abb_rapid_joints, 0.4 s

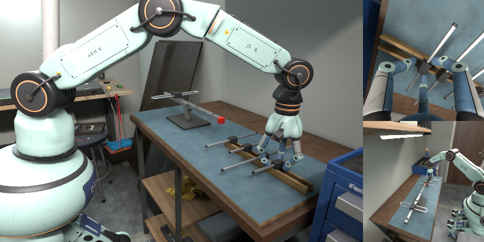R joints 14 45 65 3 61 -124, 590 -156 56, 0 0 -100, -32 95 0, 38, tips 0 -26 147, 24 14 146, -23 13 147. Torso joints 230. Base. Camera 215 -677 396, 17 92 -35, 98 -18 0
MoveAbsJ [14.4,44.5,65.4,2.6,60.9,-124.1], vmax, fine, tool0;
g_MoveTo 37.7;
Set_thumb [0.0,-25.9,146.6];
Set_index [24.1,13.9,146.3];
Set_middle [-23.3,13.4,146.7];
Set_torso [230.4];
Set_base [0.0,0.0,0.0];

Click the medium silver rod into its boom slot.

MoveAbsJ [14.4,44.4,65.6,2.6,60.7,-124.2], vmax, fine, tool0;
g_MoveTo 29.8;
Set_thumb [0.0,-17.8,146.6];
Set_index [23.4,12.9,146.5];
Set_middle [-21.4,11.6,146.9];
